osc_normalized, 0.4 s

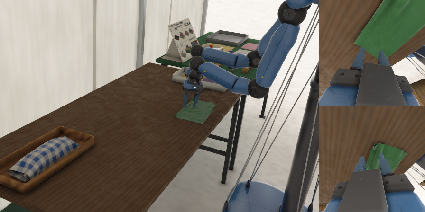R 545 -49 876, 0 -1 -100, -87 -49 0, 42. L 487 170 875, 7 0 -100, -88 -47 -6, 42. Base. Camera -31 1911 1632, 34 -85 -40, -92 -39 7

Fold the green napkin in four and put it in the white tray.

[-0.009, 0.188, -0.013, 0.032, 0.076, 0.431, 0.11, -0.263, -0.137, -0.015, -0.045, -0.093, 0.455, 0.11, 0.000, 0.000, 0.000]
